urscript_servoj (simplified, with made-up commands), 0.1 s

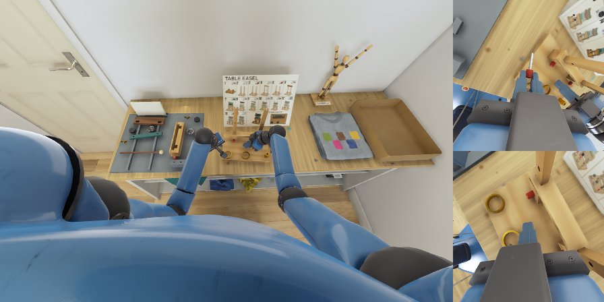R joints -11 24 63 34 -77 -76, 583 8 795, 8 57 -82, 99 -14 0, 0. L joints -7 0 109 4 -84 49, 517 150 850, 40 -12 -91, 59 -72 36, 12. Torso joints 685. Base. Camera 94 14 1593, 47 10 -88, 21 -98 0
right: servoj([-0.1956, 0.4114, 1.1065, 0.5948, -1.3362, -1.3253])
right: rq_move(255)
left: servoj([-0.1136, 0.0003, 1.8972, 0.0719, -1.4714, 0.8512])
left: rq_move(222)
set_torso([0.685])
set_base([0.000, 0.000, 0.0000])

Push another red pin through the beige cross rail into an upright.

right: servoj([-0.1964, 0.4132, 1.0674, 0.6004, -1.3049, -1.3462])
right: rq_move(254)
left: servoj([-0.1954, 0.0173, 1.8798, -0.0260, -1.4475, 0.7909])
left: rq_move(255)
